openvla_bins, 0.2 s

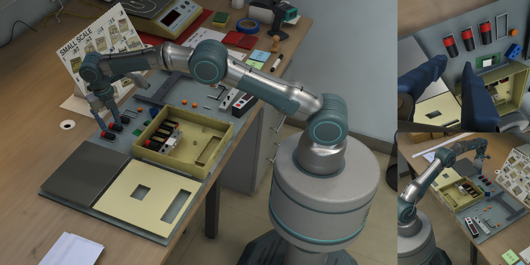R -290 -37 1802, 18 68 71, 86 -46 23, 36. Base. Camera 1259, 1 -75 -66

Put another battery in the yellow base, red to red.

117 128 136 129 84 90 101 128 128 128
